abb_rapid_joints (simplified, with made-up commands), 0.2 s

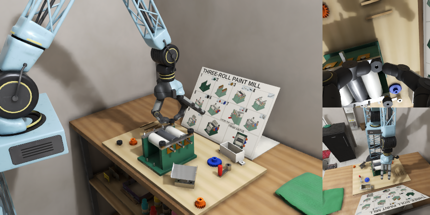R joints -8 33 1 121 -2 23 16, 615 76 142, 5 0 -100, 99 -10 5, 19, tips 0 -22 163, 30 124 158, 0 21 164, -30 128 154. Torso joints 577. Base. Camera 84 -971 720, 39 83 -41, 89 -45 -6
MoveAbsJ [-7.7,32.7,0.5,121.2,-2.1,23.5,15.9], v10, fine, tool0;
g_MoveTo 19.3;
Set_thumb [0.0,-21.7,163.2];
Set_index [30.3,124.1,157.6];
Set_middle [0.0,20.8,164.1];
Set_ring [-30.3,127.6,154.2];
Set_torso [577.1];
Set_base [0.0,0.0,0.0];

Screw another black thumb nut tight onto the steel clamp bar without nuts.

MoveAbsJ [-15.6,33.3,-8.0,120.7,6.0,24.3,36.4], v200, fine, tool0;
g_MoveTo 4.4;
Set_thumb [0.0,-19.6,162.4];
Set_index [30.3,125.7,156.9];
Set_middle [0.0,19.2,164.1];
